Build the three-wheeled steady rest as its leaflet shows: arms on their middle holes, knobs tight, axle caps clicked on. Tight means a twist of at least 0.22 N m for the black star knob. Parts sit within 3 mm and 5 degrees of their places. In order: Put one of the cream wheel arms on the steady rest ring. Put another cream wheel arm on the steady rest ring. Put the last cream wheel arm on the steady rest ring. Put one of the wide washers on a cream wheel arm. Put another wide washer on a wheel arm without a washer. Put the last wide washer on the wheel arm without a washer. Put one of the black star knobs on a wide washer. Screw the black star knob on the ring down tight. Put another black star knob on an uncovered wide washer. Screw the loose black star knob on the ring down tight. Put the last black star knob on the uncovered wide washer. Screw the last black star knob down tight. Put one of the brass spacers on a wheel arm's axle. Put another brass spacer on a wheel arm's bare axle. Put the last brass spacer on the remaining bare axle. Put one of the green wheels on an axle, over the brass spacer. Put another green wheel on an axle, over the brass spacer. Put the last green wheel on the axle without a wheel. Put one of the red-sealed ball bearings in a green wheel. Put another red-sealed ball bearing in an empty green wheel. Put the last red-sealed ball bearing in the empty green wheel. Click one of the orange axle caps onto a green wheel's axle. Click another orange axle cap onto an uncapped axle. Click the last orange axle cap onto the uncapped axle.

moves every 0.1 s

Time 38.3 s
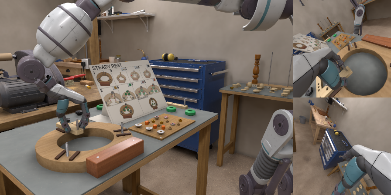C514 R633452628500600500496500600119t521486652i530630654m506630655e736448606 L431579451505600497419502441027t522470653i533419654m509425654e481451467

L500499501499500498500
hold
L501501500
L501502500
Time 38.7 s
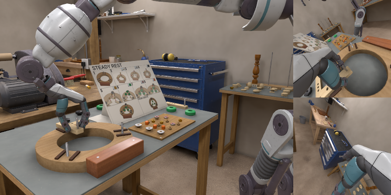C514 R633452628500600500496500600119t521486652i530630654m506630655e736448606 L432578451507600496419503441027t522470653i533419654m509425654e481452468

L500503501
L500502500t501477494m499513494
L499501499e498505506
L499501499e498505508
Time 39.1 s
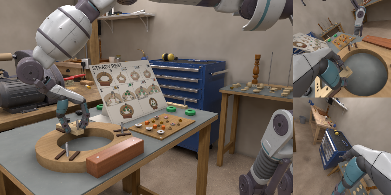C514 R632452628500600500496500600119t521486652i530630654m506630655e736448606 L431579451507600496419503441027t522470653i533419654m509425654e480453469

Le498504506
L500501500
L501502500
L501502501e499502505
